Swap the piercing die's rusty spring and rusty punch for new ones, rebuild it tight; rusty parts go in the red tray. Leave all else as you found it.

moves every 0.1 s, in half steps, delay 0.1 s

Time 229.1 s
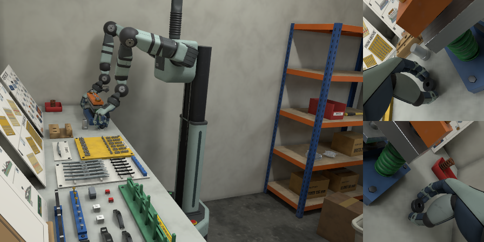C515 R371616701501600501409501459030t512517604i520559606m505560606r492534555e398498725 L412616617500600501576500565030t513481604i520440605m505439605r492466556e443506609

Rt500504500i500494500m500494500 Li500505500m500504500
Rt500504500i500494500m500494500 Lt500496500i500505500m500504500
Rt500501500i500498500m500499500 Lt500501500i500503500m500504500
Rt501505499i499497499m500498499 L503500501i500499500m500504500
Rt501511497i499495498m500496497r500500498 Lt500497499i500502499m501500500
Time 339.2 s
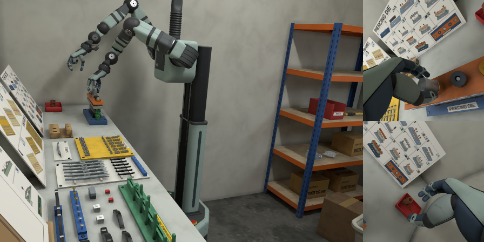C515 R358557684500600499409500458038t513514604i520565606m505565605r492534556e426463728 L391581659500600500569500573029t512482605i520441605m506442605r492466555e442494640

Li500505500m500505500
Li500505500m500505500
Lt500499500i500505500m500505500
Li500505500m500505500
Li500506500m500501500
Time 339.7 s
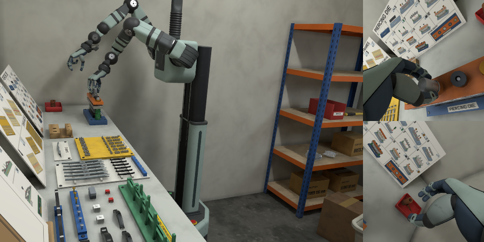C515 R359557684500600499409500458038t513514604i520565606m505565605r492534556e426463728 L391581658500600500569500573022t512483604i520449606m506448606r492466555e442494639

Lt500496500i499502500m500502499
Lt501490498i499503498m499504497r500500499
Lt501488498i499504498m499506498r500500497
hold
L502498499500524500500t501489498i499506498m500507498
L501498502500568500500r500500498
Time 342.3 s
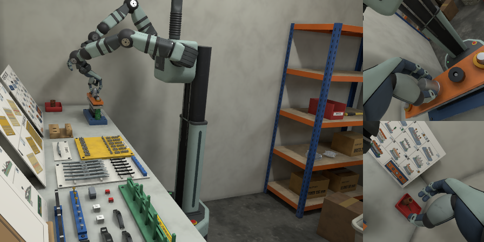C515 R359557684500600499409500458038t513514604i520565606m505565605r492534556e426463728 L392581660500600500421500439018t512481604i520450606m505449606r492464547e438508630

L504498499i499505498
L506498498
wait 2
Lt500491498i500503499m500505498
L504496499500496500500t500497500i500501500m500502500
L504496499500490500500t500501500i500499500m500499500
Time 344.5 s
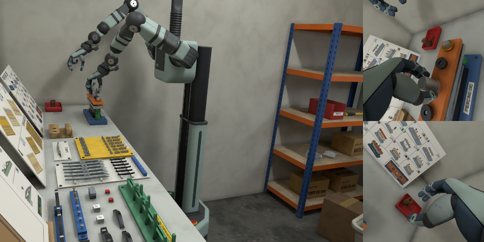C515 R359557684500600500409500458038t513514604i520565606m505565605r492534556e426463728 L391581659501600500600499493030t512482605i520440606m505440605r492466555e449489614

L502498499498392501500
L502500499500398500500
L504500499500436500500
L504500499500476500500
hold
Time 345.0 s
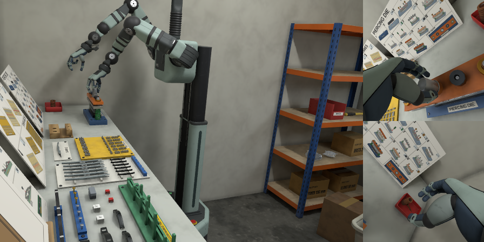C515 R358557685500600499409500458038t513514604i520565606m505565605r492534556e426463728 L391581659500600501569500573030t512482605i520440606m505440605r492466555e442493640

hold
Li500503500m500502500
Li500507500m500505500
Lm500505500
Li500507500m500505500
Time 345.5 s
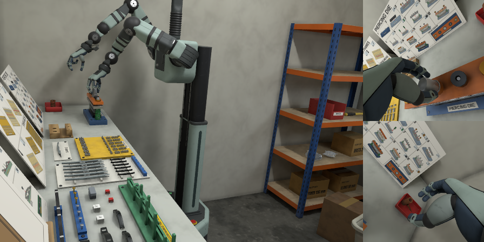C515 R359557684500600499409500458038t513514604i520565606m505565605r492534556e426463728 L391581659500600501568500573026t513482605i520444606m505443605r492466555e442493640

Li500507500m500505500
L504498499i500507500m500505500
Li499502499m500506500
Lm500504500
Lt501492498i499506498m500502498
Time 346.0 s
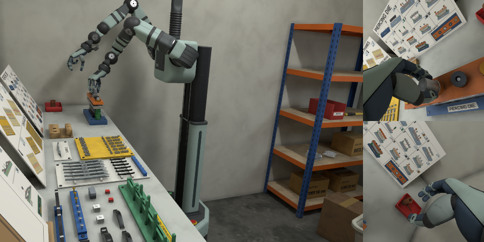C515 R358557684500600499409500458038t513514604i520565606m505565605r492534556e426463728 L391581658500600501568500573021t512482605i521450606m505449606r492466555e442493640

Lt501487497i499509498m500504497r500500498
L504498500500508500500
L503498501500546500500m500505498r500500497e504490454
L503500501500588500500
L503498501501606502500r500500498
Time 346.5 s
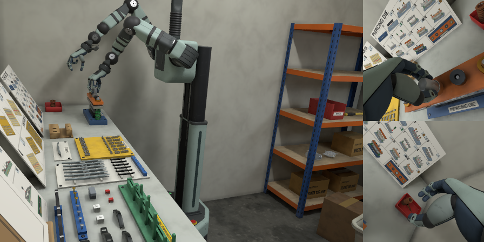C515 R358557685500600499409500458038t513514604i520565606m505565605r492534556e426463728 L391581659501600500578499563019t513480604i521450606m505449605r492466553e443492636

L505498502501610502500r500500498
L505498502500610500500t501488498i498509497m499506498r500500498
L505498502500610500500t501486497m499507497r500500498e530522399
L505498502500610500500t501485496i497510496r500500498
L507498502501612502500r500500498
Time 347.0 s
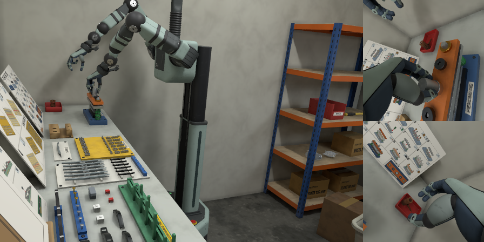C515 R358557684500600499409500458038t513514604i520565606m505565605r492534556e426463728 L391581660501600500595499468018t513480604i521451606m505449605r492466550e450490608

L507498502503612501500r500499498
L506498500500612500500
L506498500500612500500
L506498500500610500500
L508498499500610500500t500486497r500499499
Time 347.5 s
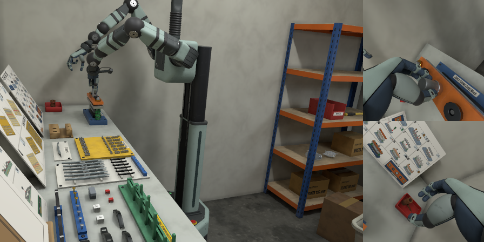C515 R358557684500600499409500458038t513514604i520565606m505565605r492534556e426463728 L392581660500600500520500402018t513480604i521450606m504449605r492465548e448496606

L508498499500610500500
L507498497500610500500
L507498497498602501500
L508498499498564501500
L506498500500524500500
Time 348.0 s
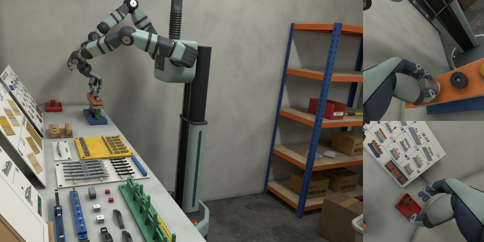C515 R358557684500600499409500458038t513514604i520565606m505565605r492534556e426463728 L392581660500600500428500431018t513480605i520451606m504449605r492464547e438506628

hold
hold
Lt499489498i499507498m501504499r500499500
Lm501504498
Lt499492499i499505499m500503499
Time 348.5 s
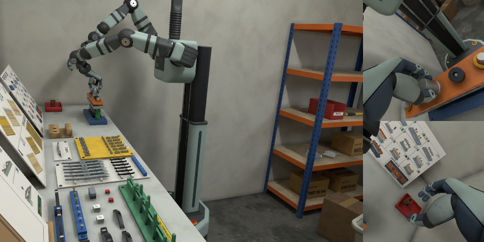C515 R359557684500600499409500458038t513514604i520565606m505565605r492534556e426463728 L392581660500600500421500439018t513481605i521451606m505449605r492464547e438508630

L506498498500498500500t500497499i499501499m499501499r500501500
L504498499500496500500t500499500i499499500m499500500r500501500
L504498499500488500500t501500500m500499500
L504498500500474500500t501500500i500499500m500499500
L503500501500440500500t501500500i500499500m500499500
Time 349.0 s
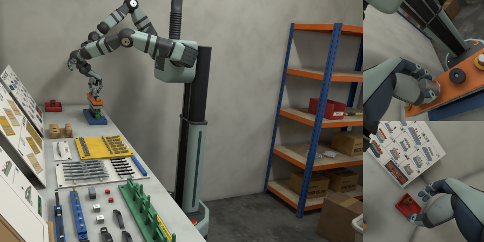C515 R358557684500600499409500458038t513514604i520565606m505565605r492534556e426463728 L392581660500600500425500434022t512483605i520450606m504448605r492464547e438506628

L500498500500408500500t500503500i500496500m500497500
L501498497500394500500t500504500i500492500m500492500r500501503e535466412
L502496499501394502500t500503499i500491499r500501504
L500496500501394502500t500500499m501495500r500500505
L498498501502394499500t500497500r500501505
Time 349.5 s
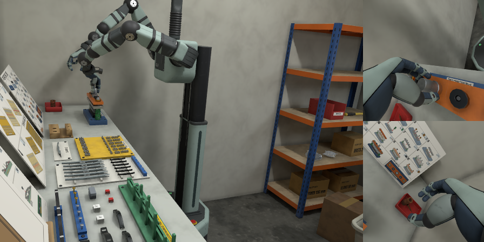C515 R359557684500600499409500458038t513514604i520565606m505565605r492534556e426463728 L392581660500600500502500400033t513486605i520441605m504441605r492465550e448497607

L498498501502394499500t500496500i500499500r500501504
L497498499500392500500t500496500r500501503e518486480
L497498499498392501500
L497500499498394501500
L497498499500394500500
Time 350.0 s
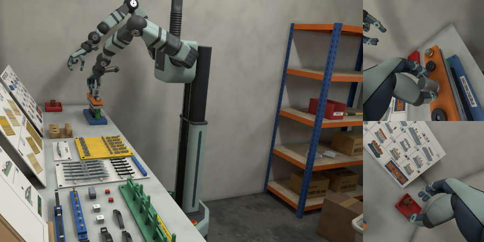C515 R359557684500600499409500458038t513514604i520565606m505565605r492534556e426463728 L391581659501600500580499440030t513482604i520439605m505440605r492466555e452493603

L500498500500392500500
L500498500498392501500e464498606
L499500498498392501500
L501500497500392500500
L503500497500402500500
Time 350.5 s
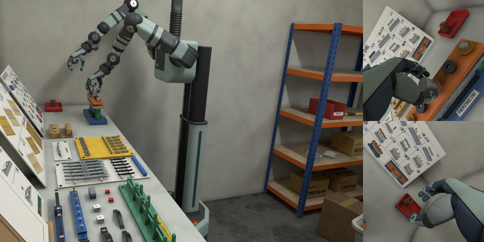C515 R359557684500600499409500458038t513514604i520565606m505565605r492534556e426463728 L391581659501600501594499534029t513482604i520440605m505440605r492466555e445490626

L504500499498440501500
L504500499498478501500e498506533
hold
hold
Lt500501500i500501500m500502500
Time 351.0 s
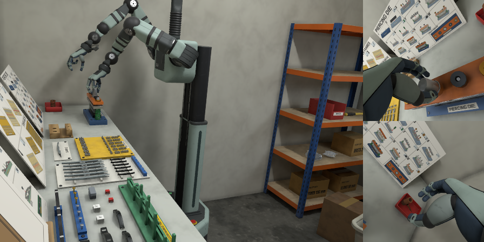C515 R358557684500600499409500458038t513514604i520565606m505565605r492534556e426463728 L391581658500600500568500573030t513482604i520440605m505440605r492466555e442493640

Li500505500m500505500
Lm500505500
Li500505500m500506500
Li500505500m500506500
Li500505500m500506500
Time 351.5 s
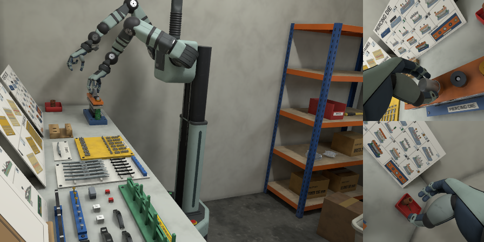C515 R358557684500600499409500458038t513514604i520565606m505565605r492534556e426463728 L391581658500600500568500573026t513483604i520444605m505445606r492466555e442493640

Li500505500m500506500
Li500505500m500500499
hold
Lt501489498i499504498m500507497
Lt501480496i498508497m499511496r500500498
hold
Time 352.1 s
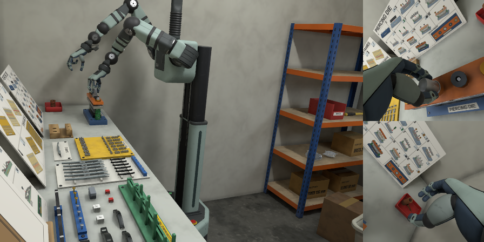C515 R358557684500600499409500458038t513514604i520565606m505565605r492534556e426463728 L391581658500600500568500573020t513482604i521450606m506449605r492466555e442493640

Lt501481495i498510496m499511495r500500497
hold
Lr500500498
L504498500500514500500r500500498
L503498501500530500500
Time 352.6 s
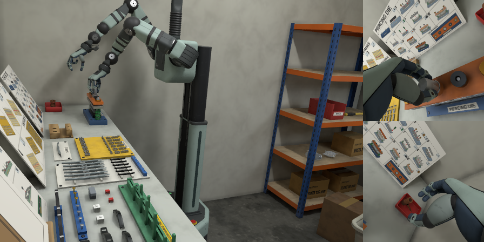C515 R358557684500600499409500458038t513514604i520565606m505565605r492534556e426463728 L391581658500600500569500572017t513480604i521451605m505450605r492466551e442493640

L503498501500538500500t501480494m500512494r500500498
L503498501502540499500t501481495m500512495r500500498
L503498501500540500500t500482495
L503498503501540502500t500479493i497510496m498513494r500499498
L503498503501538502500t500476492i497512495m498514493
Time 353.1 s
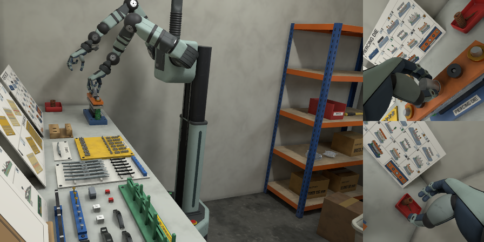C515 R359557684500600499409500458038t513514604i520565606m505565605r492534556e426463728 L390581659500600500590500543018t514480605i521450605m506450606r492466549e444490632

L503498503500538500500t500473490i497513495m499515492
L504498500500540500500r500499499
L503498501502540499500t499477492i498512495m499514493
L503498503502540499500t500473490i497513495m496516492r499499500e509508451
L506498504500538500500t499473490
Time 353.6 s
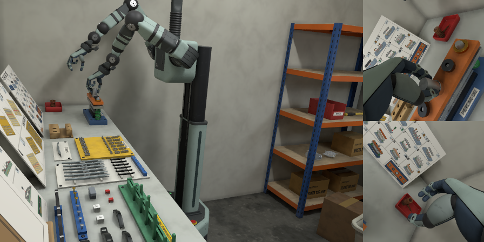C515 R358557684500600499409500458038t513514604i520565606m505565605r492534556e426463728 L390581659501600500600499509018t515481604i521451605m508450606r492465547e447488621

L503498501500492500500t498473490i497512495r500499500
Lt497473490i498512495
hold
L504498499
hold
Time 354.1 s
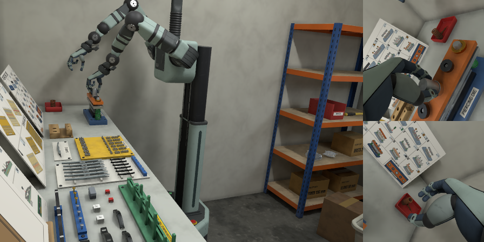C515 R359557685500600499409500458038t513514604i520565606m505565605r492534556e426463728 L390581659500600500600500508018t514481604i520451605m509450606r492464547e447488620

Lt499480494i499508497m496512494
L504498499500498500500t500494499i500502499m499504499
L504498499500496500500t500501500i500499500m501500500
L504498499500490500500m501499500
L504498499500476500500t500501500i499500500m501499500
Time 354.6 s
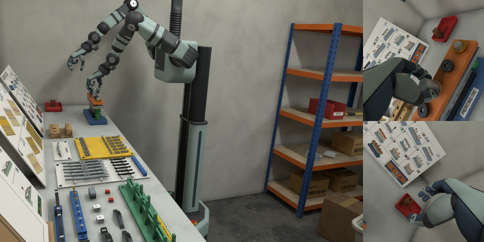C515 R359557684500600499409500458038t513514604i520565606m505565605r492534556e426463728 L390581659501600500599499511021t514482605i520449605m508448606r492464547e447488620

L504498499500450500500i499499500
L504496499500426500500t500503499i500497499m501497499
L502496499500416500500t499505500i500491500m500492499r500501503
L502496499498422501500t499503500i500490500m498492499r500502505
L504498499498454501500t499499500i500494500r500502506
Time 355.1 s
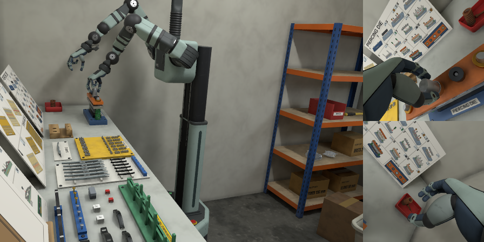C515 R359557684500600499409500458038t513514604i520565606m505565605r492534556e426463728 L390581659500600500578499563031t514486604i520443605m509443605r492464548e444490635

L506500498500484500500t499497500m499499500r500501505
Lt499496500m498500500
L503498497t500497500r500500502
Li500501500m498502500
Lt500495500i500504500m499505500
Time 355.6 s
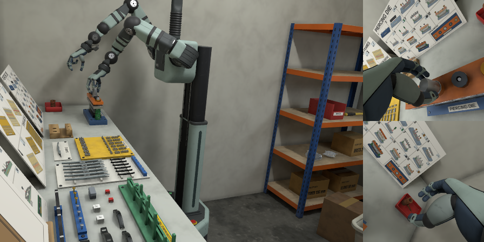C515 R359557684500600500409500458038t513514604i520565606m505565605r492534556e426463728 L391581658500600500568499573031t513483604i520440605m506440605r492466555e443493641

Lt500500501m500505500
Lt500501500i500504500m500505500
Li500504500m500505500
Li500504500m500505500
Li500504500m500505500
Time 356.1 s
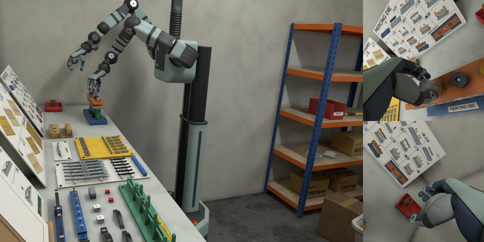C515 R358557684500600499409500458038t513514604i520565606m505565605r492534556e426463728 L390581658500600500568500573024t513483604i520446605m505448605r492466555e443493641

Li500504500m500505500
Li500504500m500500499
Li500504500m500500499
Li500504500
Lt500492499i499502499m500504499
Lt501482496i498506497m500509497r500500498
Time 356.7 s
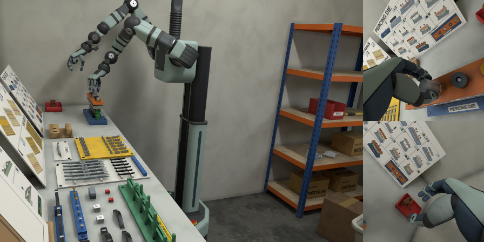C515 R358557684500600499409500458038t513514604i520565606m505565605r492534556e426463728 L390581658500600500568500573020t513482604i520450605m505449605r492466555e443493641

Lt502474492i498510495m499512494
Lt502480494i498509496m499510495r500500498
Lt501481495r500500498
L504498499500504500500r500500498
L504498499500518500500i499509497r500500498
L504498499500532500500
L504498499500538500500r500500498
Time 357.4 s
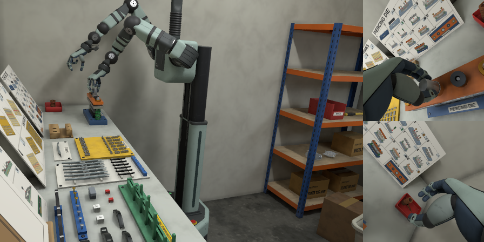C515 R358557684500600499409500458038t513514604i520565606m505565605r492534556e426463728 L390581659501600500573500569018t513480604i519451605m505450605r492466551e443492639

L502498499501540502500t499480494m500510495r500500498
L503498501501540502500t498478493i498512496m500511495r500500498
L503498501500536500500t496475491i498513495m500512494r500499498
L503498501500526500500t495474491
L503498501500518500500m500512494
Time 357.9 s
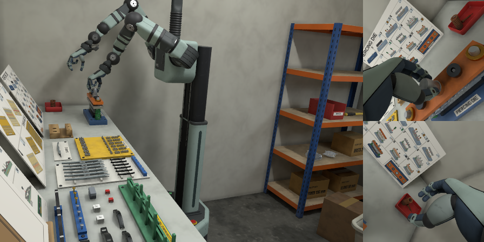C515 R359557684500600499409500458038t513514604i520565606m505565605r492534556e426463728 L390581659501600500592500540016t518480604i520451605m504451605r492466548e445488630

L502498499500492500500t493474491r500499499
hold
hold
Lt492474490
hold
